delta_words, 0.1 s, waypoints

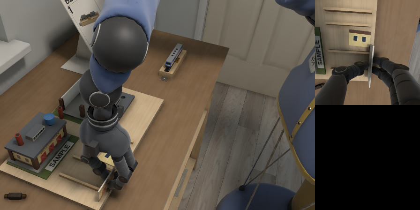R -80 621 438, 0 100 -1, 93 0 -37, 4, tips 0 -6 176, 15 20 178, -15 20 177. Camera 667, 4 67 74, 100 -6 0

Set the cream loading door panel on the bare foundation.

R right 2 up 2 near 1 tipaway 0 close 4t500499501i500493500m500493501
